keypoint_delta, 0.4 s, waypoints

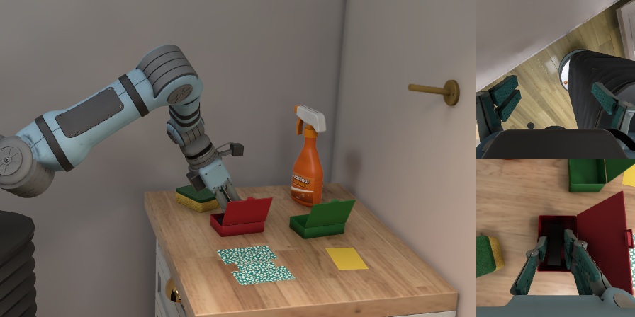R 21 640 1578, 46 87 19, 38 0 -92, 30. L -777 584 1616, 0 100 0, 96 0 -26, 120. Camera 674, 1 31 95, 100 -4 0

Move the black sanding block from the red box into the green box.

R500479499501500501501501501 L500500500
